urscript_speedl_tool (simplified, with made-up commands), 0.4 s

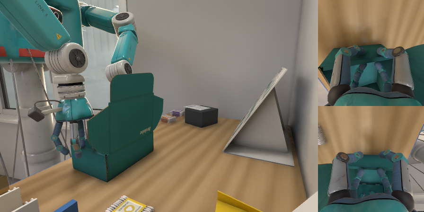R -199 192 442, 4 100 -1, -26 2 97, 50, tips 0 -32 123, 32 0 123, 0 31 123, -33 0 123. L -74 219 615, 27 96 -10, 94 -23 26, 38, tips 0 27 121, 26 0 120, 0 -24 120, -21 0 119. Base. Camera 1057, 0 20 98, 100 2 0

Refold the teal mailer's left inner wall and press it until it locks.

right: speedl(in_tool([0.000, 0.000, 0.000, 0.00, 0.00, 0.00]), a=5)
right: rq_move(125)
right: set_thumb([0.000, 0.000, 0.000])
right: set_index([0.000, 0.000, 0.000])
right: set_middle([0.000, 0.005, -0.001])
right: set_ring([0.000, 0.000, 0.000])
left: speedl(in_tool([0.007, 0.008, 0.020, -0.20, -0.13, 0.00]), a=5)
left: rq_move(230)
left: set_thumb([0.000, -0.019, -0.001])
left: set_index([-0.020, 0.000, -0.002])
left: set_middle([0.000, 0.013, -0.002])
left: set_ring([0.018, 0.000, -0.002])
set_base([0.000, 0.000, 0.000])
